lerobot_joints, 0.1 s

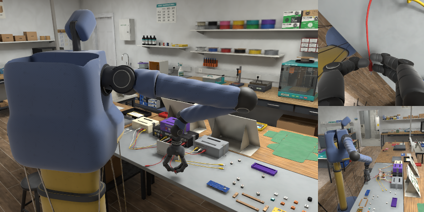R joints -19 85 -23 137 -64 -30 -157, 274 -457 45, -6 3 -100, 29 -96 -4, 3, tips 0 -15 158, 15 6 160, -15 14 161. Torso joints 905. Base. Camera -1071 -642 890, 93 19 -30, 20 -98 -1
{"j1.pos": -19.1, "j2.pos": 84.8, "j3.pos": -23.0, "j4.pos": 137.2, "j5.pos": -64.4, "j6.pos": -30.1, "j7.pos": -157.0, "grip.pos": 2, "thumb_x.pos": 0.0, "thumb_y.pos": -15.3, "thumb_z.pos": 158.3, "index_x.pos": 15.2, "index_y.pos": 6.3, "index_z.pos": 160.1, "middle_x.pos": -15.2, "middle_y.pos": 14.4, "middle_z.pos": 160.6, "t1.pos": 905.2, "forward.pos": 0.0, "left.pos": 0.0, "turn_left.pos": 0.0}

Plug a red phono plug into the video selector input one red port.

{"j1.pos": -13.6, "j2.pos": 83.7, "j3.pos": -21.1, "j4.pos": 137.8, "j5.pos": -73.6, "j6.pos": -23.9, "j7.pos": -150.9, "grip.pos": 0, "thumb_x.pos": 0.0, "thumb_y.pos": -12.9, "thumb_z.pos": 157.3, "index_x.pos": 15.2, "index_y.pos": 4.9, "index_z.pos": 158.8, "middle_x.pos": -15.2, "middle_y.pos": 11.4, "middle_z.pos": 159.6, "t1.pos": 905.1, "forward.pos": 0.0, "left.pos": 0.0, "turn_left.pos": 0.0}
